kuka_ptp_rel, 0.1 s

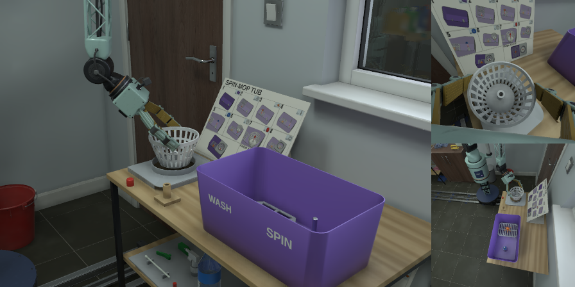R joints -36 49 135 2 -49 0, 659 452 119, 59 40 -70, 56 -83 0, 168. Torso joints 140. Base. Camera 1551 -757 691, -48 79 -37, 85 52 1

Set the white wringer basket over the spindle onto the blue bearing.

PTP_REL {A1 0.00, A2 -0.62, A3 0.00, A4 0.02, A5 0.65, A6 -0.03}
GRIP(158.3)
